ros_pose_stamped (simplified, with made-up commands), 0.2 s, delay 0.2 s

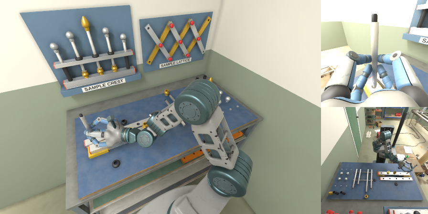R 499 241 171, 58 80 -13, 52 -49 -70, 21, tips 0 -19 156, 20 0 156, 0 21 157, -19 0 157. Base. Head -25 43. Camera 15 128 684, 66 -31 -68, -42 -91 0
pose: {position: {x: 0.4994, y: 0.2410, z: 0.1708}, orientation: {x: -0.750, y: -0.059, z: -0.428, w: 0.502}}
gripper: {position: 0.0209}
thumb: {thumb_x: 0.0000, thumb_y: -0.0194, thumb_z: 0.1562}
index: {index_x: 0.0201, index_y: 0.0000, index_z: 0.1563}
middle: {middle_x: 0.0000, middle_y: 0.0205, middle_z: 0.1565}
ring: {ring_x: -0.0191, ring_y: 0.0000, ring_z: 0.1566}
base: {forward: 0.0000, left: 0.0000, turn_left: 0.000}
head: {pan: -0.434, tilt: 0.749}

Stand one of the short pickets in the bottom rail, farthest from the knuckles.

pose: {position: {x: 0.4976, y: 0.2428, z: 0.1612}, orientation: {x: -0.750, y: -0.059, z: -0.428, w: 0.502}}
gripper: {position: 0.0061}
thumb: {thumb_x: 0.0000, thumb_y: 0.0006, thumb_z: 0.1458}
index: {index_x: -0.0125, index_y: 0.0000, index_z: 0.1343}
middle: {middle_x: 0.0010, middle_y: -0.0134, middle_z: 0.1345}
ring: {ring_x: 0.0136, ring_y: 0.0000, ring_z: 0.1346}
base: {forward: 0.0002, left: 0.0000, turn_left: 0.000}
